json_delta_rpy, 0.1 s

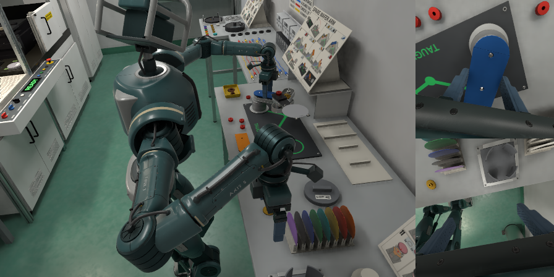R 284 -445 263, 1 0 -100, -1 -100 0, 110. L 509 393 103, 0 -1 -100, 59 81 -1, 55. Base. Camera 137 -890 837, 4 80 -60, 99 -11 -9

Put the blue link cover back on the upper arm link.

{"left": {"position": {"x": 0.3, "y": -0.4, "z": 0.0}, "grip": 0.37}}
